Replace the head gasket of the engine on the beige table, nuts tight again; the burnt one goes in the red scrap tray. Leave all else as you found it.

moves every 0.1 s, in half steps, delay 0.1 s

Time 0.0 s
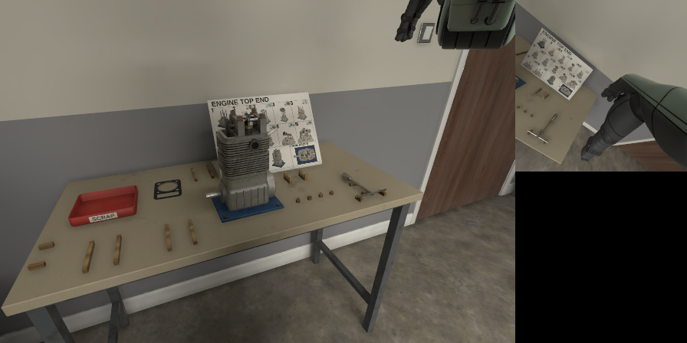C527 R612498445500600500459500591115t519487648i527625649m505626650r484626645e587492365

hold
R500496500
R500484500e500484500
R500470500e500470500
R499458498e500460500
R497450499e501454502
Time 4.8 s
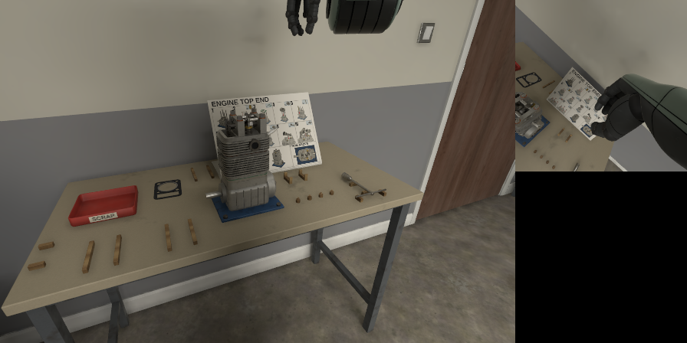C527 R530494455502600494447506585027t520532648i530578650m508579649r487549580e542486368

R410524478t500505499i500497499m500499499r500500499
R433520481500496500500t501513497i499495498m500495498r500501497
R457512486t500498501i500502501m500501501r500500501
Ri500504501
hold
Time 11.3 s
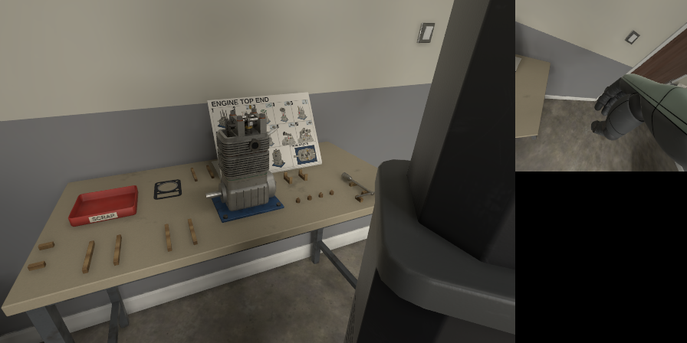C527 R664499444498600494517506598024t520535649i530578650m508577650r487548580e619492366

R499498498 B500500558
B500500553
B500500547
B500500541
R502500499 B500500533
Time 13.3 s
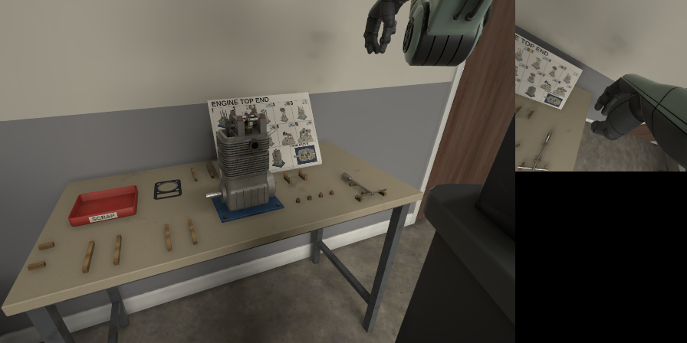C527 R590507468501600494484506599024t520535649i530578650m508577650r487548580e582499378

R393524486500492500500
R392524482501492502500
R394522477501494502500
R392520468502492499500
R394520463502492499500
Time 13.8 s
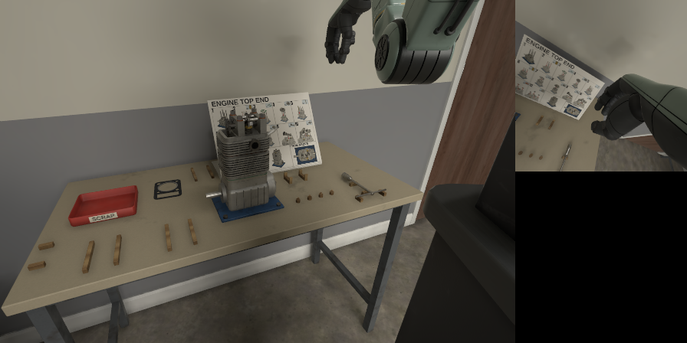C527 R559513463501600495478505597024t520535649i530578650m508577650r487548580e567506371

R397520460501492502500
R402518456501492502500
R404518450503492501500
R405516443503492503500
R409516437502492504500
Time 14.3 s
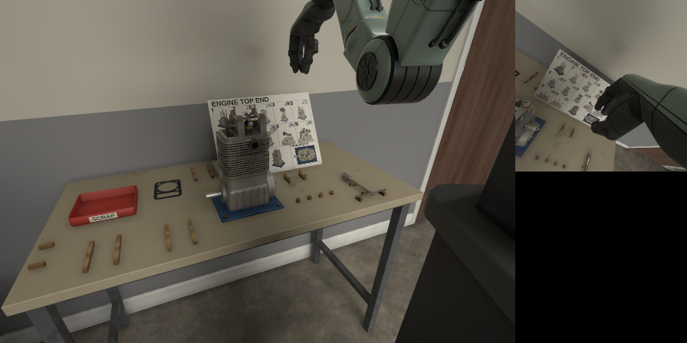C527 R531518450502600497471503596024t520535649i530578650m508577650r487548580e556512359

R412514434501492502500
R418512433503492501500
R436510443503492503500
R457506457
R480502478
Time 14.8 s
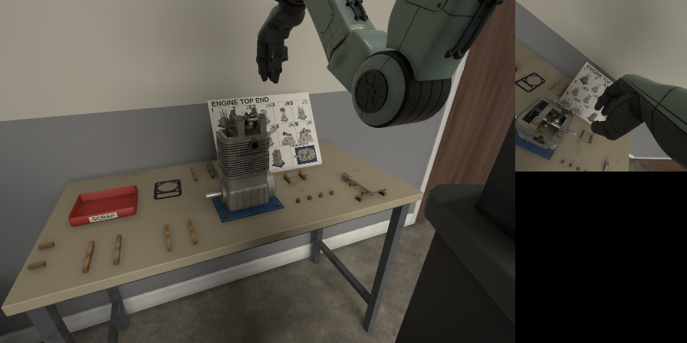C527 R510522433501600501464500593024t520535649i530578650m508577650r487548580e551517345

R495502493498498501500
hold
hold
hold
hold
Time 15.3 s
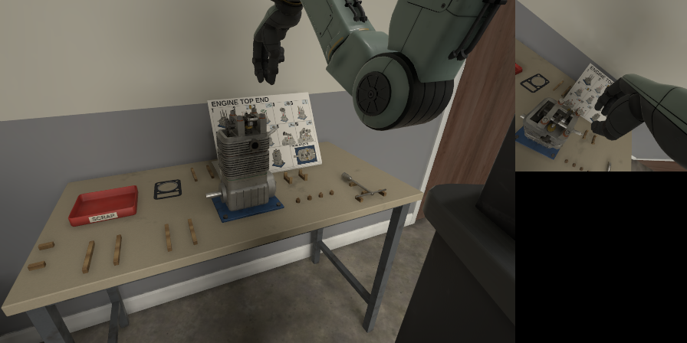C527 R508522432500600500463500593024t520535649i530578650m508577650r487548580e551517343

hold
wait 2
R500504500
R500512500e500514500
R500520500e500524500
R500518500e500522500
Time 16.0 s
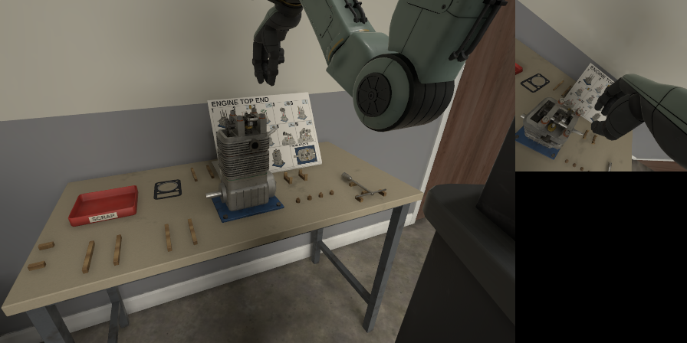C527 R508523431500600500463500593024t520535649i530578650m508577650r487548580e551518343

hold
hold
R500500500
hold
hold
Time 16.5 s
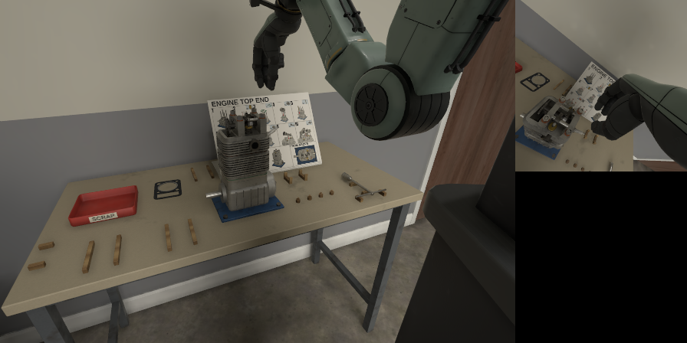C527 R508525432500600500463500593024t520535649i530578650m508577650r487548580e551521343

R515518509497492493500
R530538519495482483500
R550556530491472475500
R564570537488464473500
R572576536486458473500
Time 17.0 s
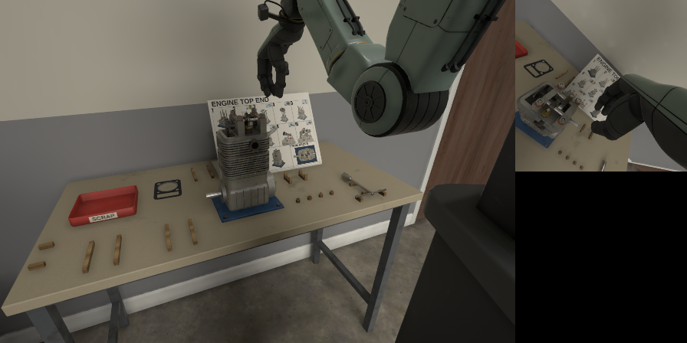C527 R513531434509600497455507589024t520535649i530578650m508577650r487548580e552520346

R577576532486456473500
R581574526486456478500
R583572520486454482500
R583572516485454485500
R584572513484452489500
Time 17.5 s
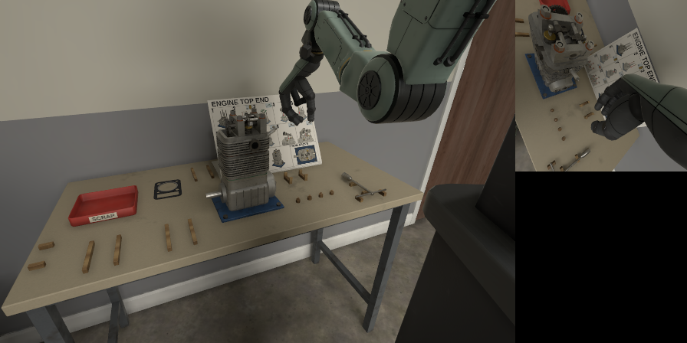C527 R538554443537593493425534557024t520535649i530578650m508577650r487548580e556518354

R586572508484450494500
R588570501486448497500
R588572492486448504500
R587572488488448507500
R583570481490448511500
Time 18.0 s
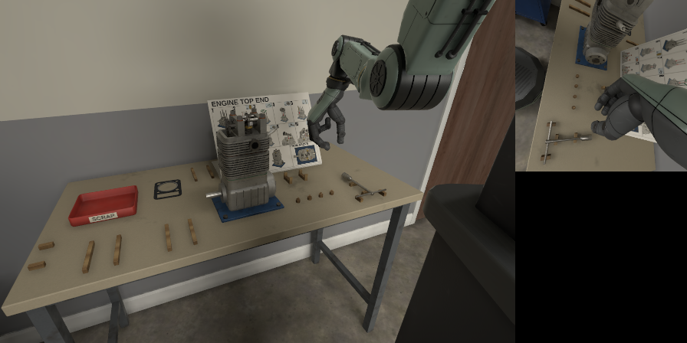C527 R563575445542591499410542510024t520535649i530578650m508577650r487548580e564515362

R577566477492448517500
R564556476496456517500
R546542480497466514500
R524524485500480509500
hold
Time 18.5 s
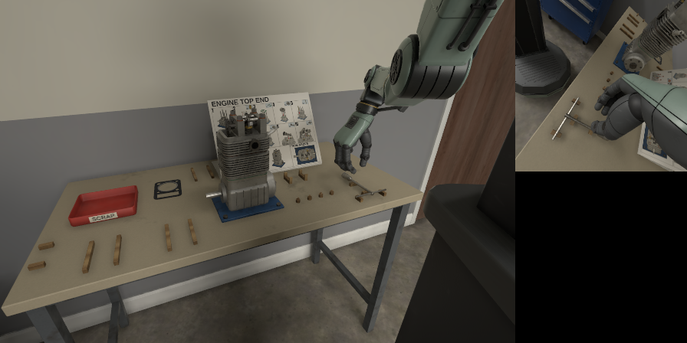C527 R581592440527596509410528467024t520535649i530578650m508577650r487548580e574511367

hold
R500498500
hold
hold
hold
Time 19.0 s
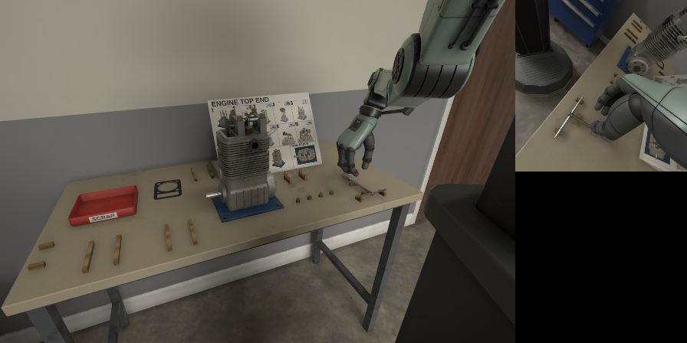C527 R582593439526596510411528465024t520535649i530578650m508577650r487548580e574511367

hold
R503512503t500503500i500498500m500497500
R508528503t500504499i500499500m500498499
R512540503500498500500t501512497i500495499m500495498r500501497
R515546504t500501500i500498500m500499500r500501500
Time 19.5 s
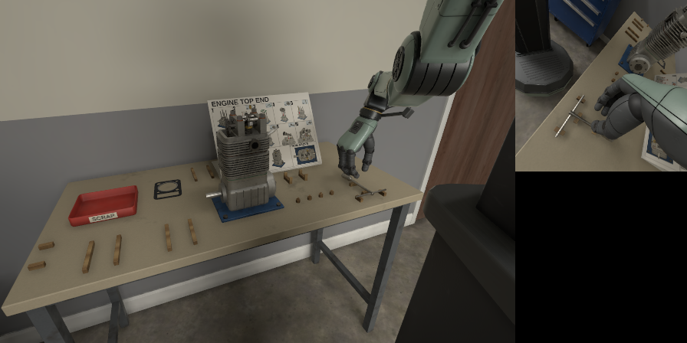C527 R583596439526596510411528465020t520537649i530577650m508575650r487548580e575510369

R512542503t500504499i500498499m500498499r500500499
R509534500t499495502i500501501m500501501r500500502
R507526501
R505520502r500500501
R505516502t500499500
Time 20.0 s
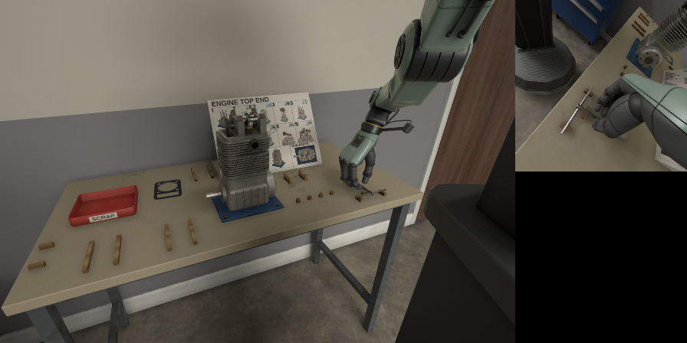C527 R586607440526596510411528464017t520539649i531575650m508574649r487549580e578505376

R504510500
hold
R499502498
hold
hold
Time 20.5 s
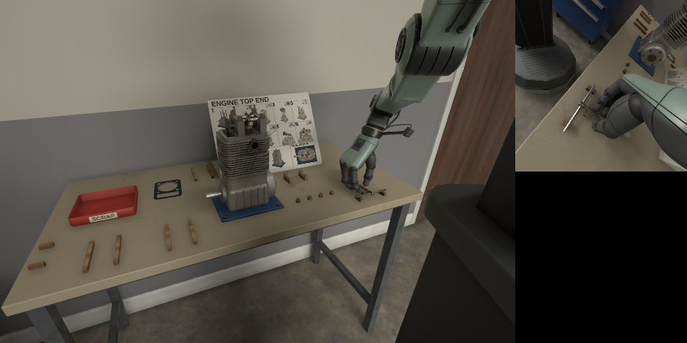C527 R587609440526596511411528464018t520538649i530575650m508574650r487549580e579503378

R500500500t500502500i500498500m500499500
Rt500505500i500494500m500495500
hold
Rt500505500i500494500m500495500
Rt500504500i500494500m500495500
Rt500504500i500494500m500495500
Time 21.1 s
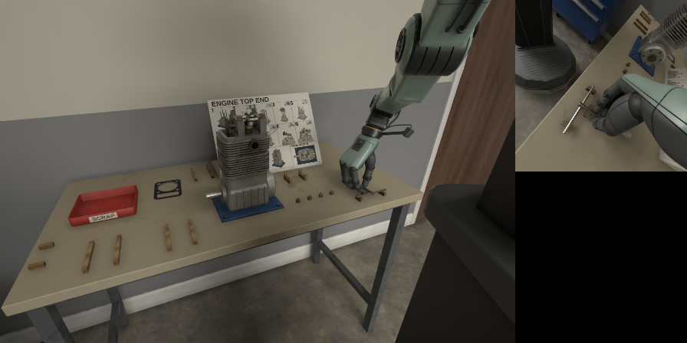C527 R587609440526596511411528464007t520543649i530569650m508569650r487549580e579504378

Rt500501499i500498499m500500499
Rt501508497i499497498m500498498r500500498
Rt501514495i499495497m499496497r500500496
Rt502516495i498492497m499494497
Rr500500496
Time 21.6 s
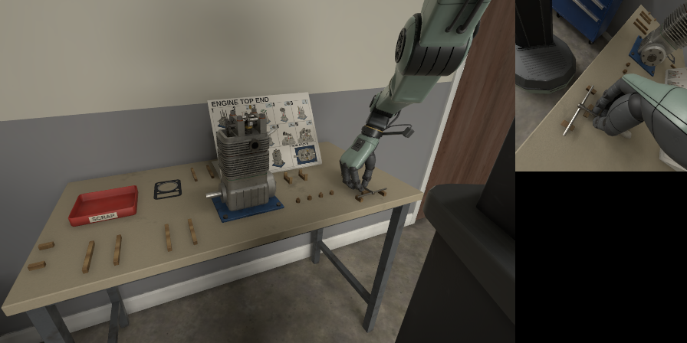C527 R587609440526596511411528464004t520544648i531566650m508568649r487549578e579503378

Rm500494497r500500497
Rr500500497
R498500501r500500497
hold
R500498500r500501497
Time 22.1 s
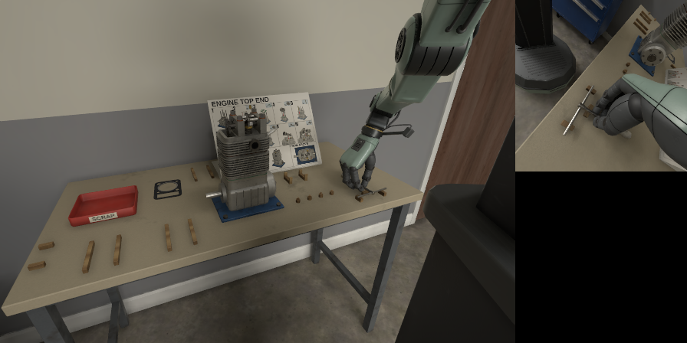C527 R587609440526596511411528464003t520545648i530566650m508567649r487549573e579503378

R502494499
R500486500r500501497
R501466502
R497446503498502501500r500501498
R486436504497512503500
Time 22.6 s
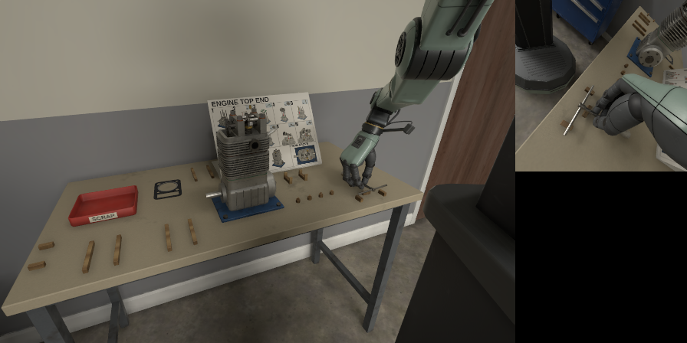C527 R587605441526596511411528464003t520545648i530566650m508568649r487550569e578506375

R474430505498524505500
R456430508495542509500
R438430512491556515500
R429426512486558519500
R424424507485558522500
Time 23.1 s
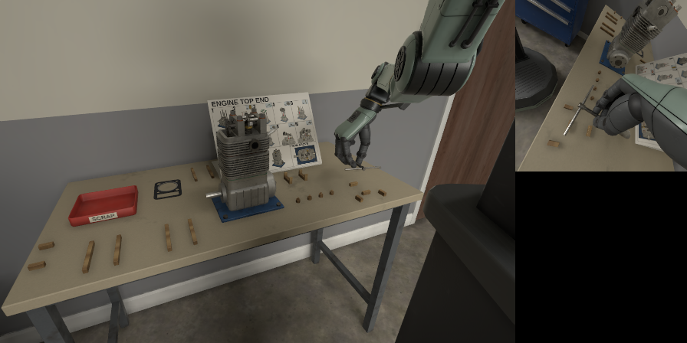C527 R577586442520598500402520492003t520545648i530566650m508568649r487551568e575511368

R424420501482556523500
R425418493480550524500
R429416492478546525500
R431416487476542526500
R433416481474538525500
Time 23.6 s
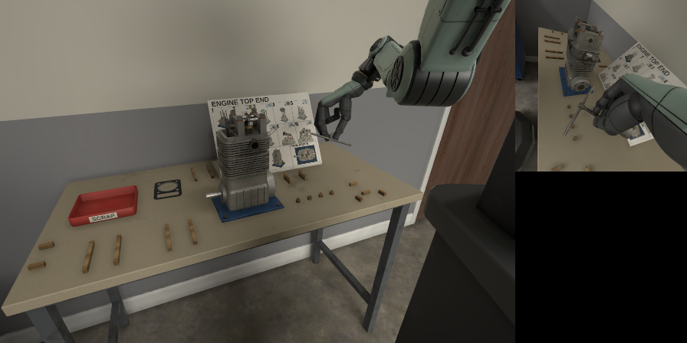C527 R558566441497598480406504535003t520545648i530566650m508568649r487551568e572514362

R436414478474534525500
R440414472472532525500
R444412466469528524500
R446414462468524523500
R447416460468522523500
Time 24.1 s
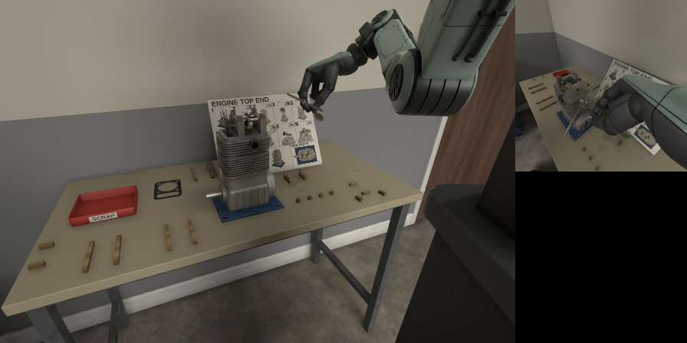C527 R537539433464585461425499566003t519545648i530566650m508568649r487551568e569517357

R445424463465520524500
R439438470460520524500
R428460486453520527500
R418480503447520530500
R414494513445520528500
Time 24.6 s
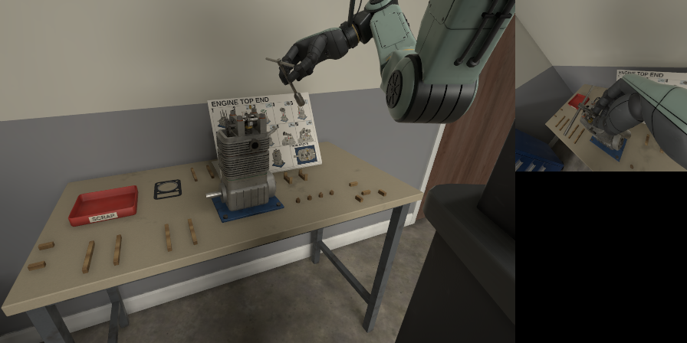C527 R519520423439557445439510579003t519545648i530566650m508568649r487551568e567518353

R418500516446518526500
R434506514452516521500
R452512510465514515500
R474516505480508509500
R494516501
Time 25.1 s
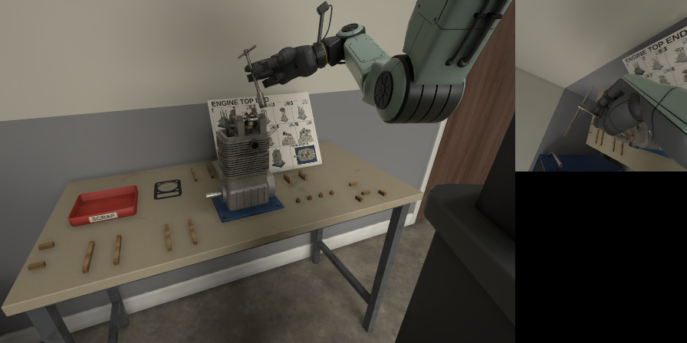C527 R498518426422514439446535577003t519545648i530566650m508568649r487551568e562519353

R501510502
hold
hold
R499500498
hold
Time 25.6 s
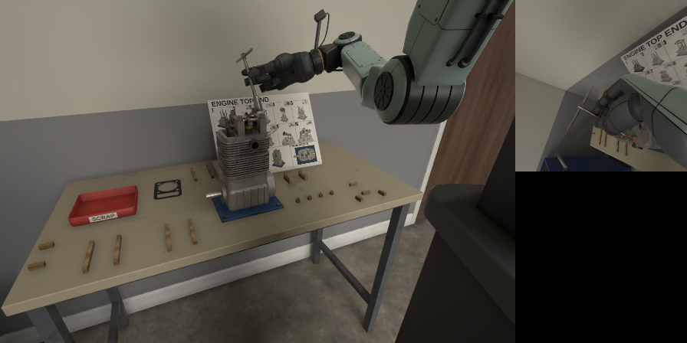C527 R498520427421511439446536576003t519545648i530566650m508568649r487551568e562519352

hold
R501500502
Re500490500
Re501482497
Re500480496
R501500497
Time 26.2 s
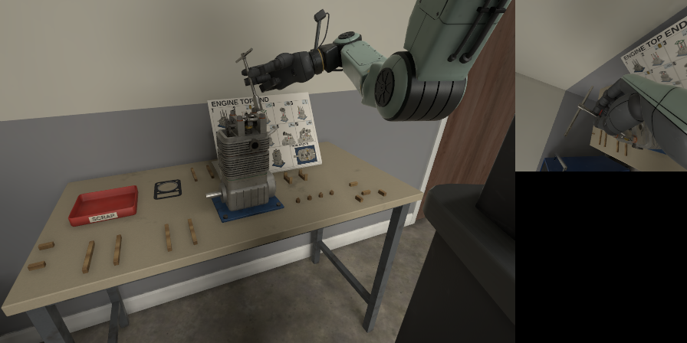C527 R497520427421511439446536576003t519545648i530566650m508568649r487551568e562517352

hold
hold
hold
hold
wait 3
R500502504495504498500
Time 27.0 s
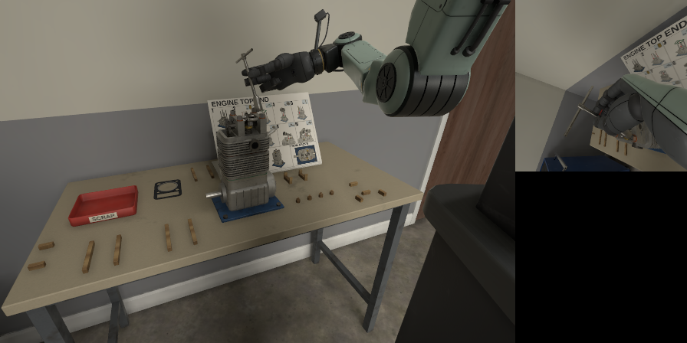C527 R498520427421512439447536576003t519545648i530566650m508568649r487551568e562516352

R500506509490506498500
R501508506493504499500
R501510502
R503506497
R506502493
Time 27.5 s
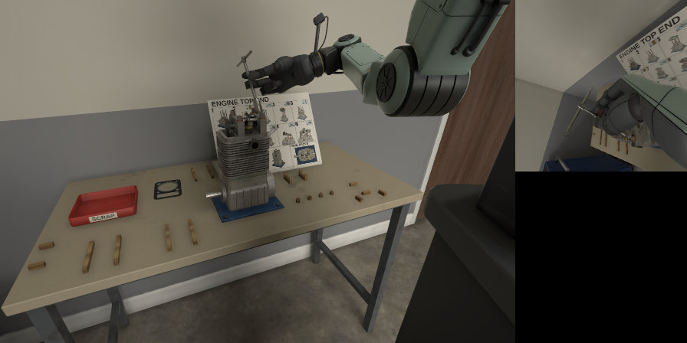C527 R498522428420509441449541576003t519545648i530566650m508568649r487551568e562515352

R508500492
R508500494498498501500
R505502496495486502500
R501504497492476506500
R499504498493482505500
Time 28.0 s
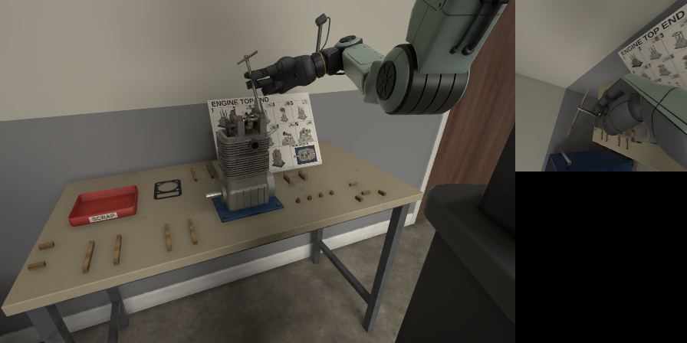C527 R499522426424507436443541571003t520545648i530566650m508569649r487551568e562515353

R502502499498496501500
R508500494507516497500
R516498491515536494500
R517496488515542495500
R513498490511526500500
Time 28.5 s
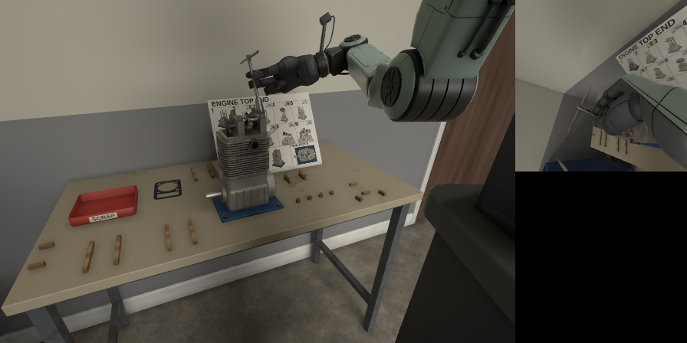C527 R501522426416511446454538580003t520545648i530566650m508569649r487551568e563517349

R507502495507506506500
R503504501504482514500
R500504500501462517500
R501502497500458520500
R505500496504472518500
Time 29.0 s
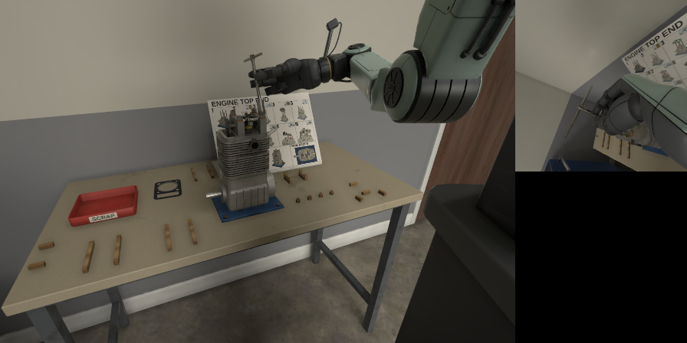C527 R502522424422505438441528576003t520545648i530566650m508568649r487551568e564517348

R510498493509492511500
R512498488511520506500
R515498485511544506500
R515498485512544508500
R511498486510526509500
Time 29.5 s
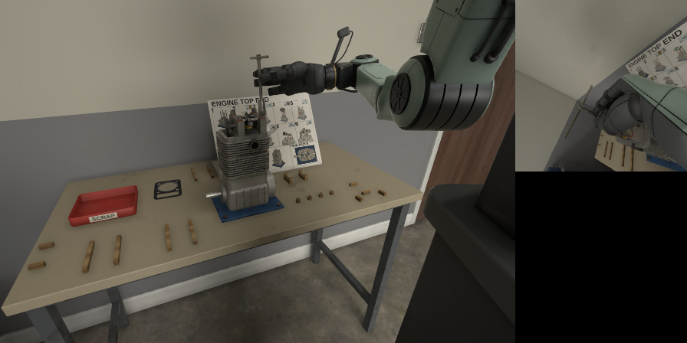C527 R505522422415503448449515585003t519545648i530566650m508568649r487551568e564518343

R506500493507502510500
R501502502505480511500
R501502506504474509500
R500502504502484504500
R498502501
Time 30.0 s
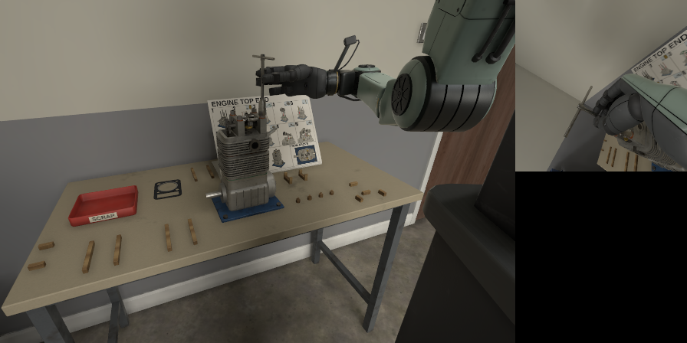C527 R506522421418498443443506582003t519545648i530566650m508568649r487551568e565518342

R497502499
R498502501
hold
hold
R500500500
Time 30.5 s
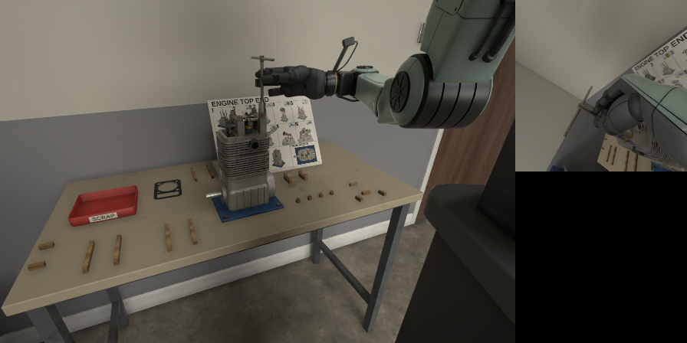C527 R506522421418499442442506582003t520545648i530566650m508568649r487551568e565518344

hold
hold
Rt502512496i499493497m499495498r500501500
Rt501505498i500497499m500498499
Rt500499500i500501500m501500500r500499500
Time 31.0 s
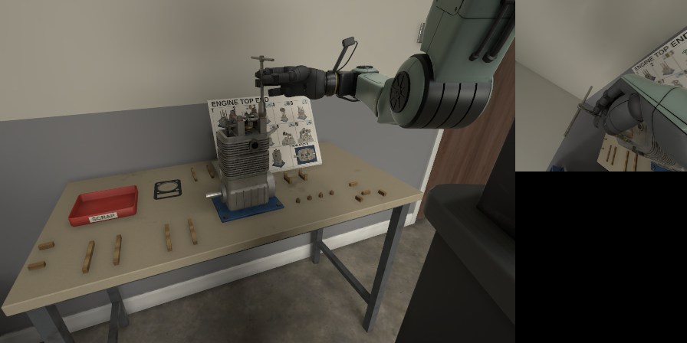C527 R506522421418499442443506582003t520545648i530566650m508568649r487551567e565518344

Rm500501500r500499500
Rm500501500
Rt500499500i500501500m500501500
Rt500498500i500503500m500503500
Rt500494500i500508500m500506500r500499502
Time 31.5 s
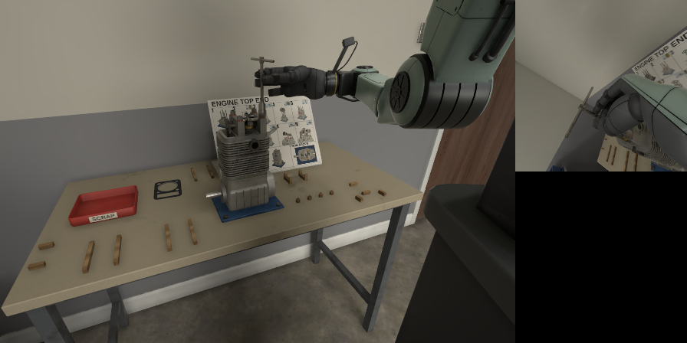C527 R506522421418499442443506582007t519542649i530568650m509570649r487551568e565518344

Rt500491500i500511500m500509500r500499506
Rt500489500i500511500m500511500r500500508
Rt500489500i500511500m500512501r500499507
Rt500489500i500511500m500512501r500499506
Rt500489500i500511500m500511500r500499504
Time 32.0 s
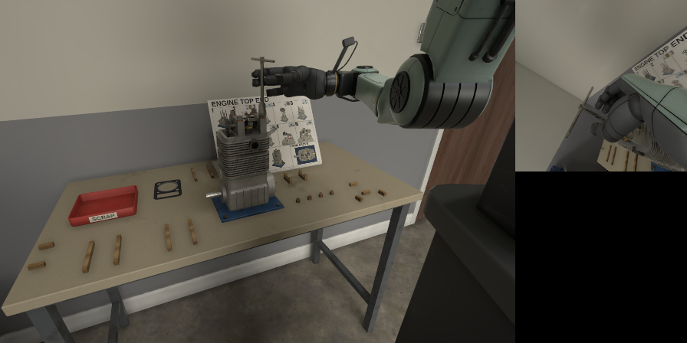C527 R506522421418499442443506582036t519529649i530583650m508585650r487549576e565518344

Rt500488500i500511500m500511500
Rt500488500i500511500m500511500
Ri500508500
hold
hold
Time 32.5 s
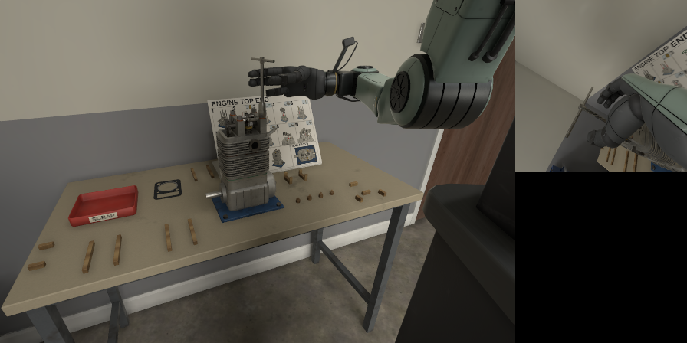C527 R506522421418499442443506582068t519513649i530600650m509600650r487549579e565518344

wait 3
R503500501
R506500504
R516498511502502495500
R528494518504504489500
R536484523507510477500
